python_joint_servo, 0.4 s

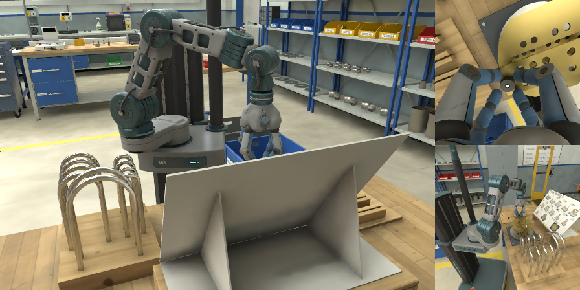R joints 28 -94 21 91 0 68 -160, 374 292 170, 0 0 -100, -70 -71 0, 33, tips 0 -26 158, 26 0 157, 0 26 157, -26 0 157. Torso joints 573. Base. Camera 1240 204 561, -93 -3 -37, -2 100 -2
arm.servo_j([0.490, -1.634, 0.364, 1.591, -0.003, 1.185, -2.786])
arm.gripper.move(0.033)
arm.move_thumb(0.000, -0.026, 0.158)
arm.move_index(0.026, 0.000, 0.157)
arm.move_middle(0.000, 0.026, 0.157)
arm.move_ring(-0.026, 0.000, 0.157)
torso.move(0.573)
base.move(0.000, 0.000, 0.000)

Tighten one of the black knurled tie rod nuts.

arm.servo_j([0.485, -1.628, 0.361, 1.595, -0.004, 1.187, -2.904])
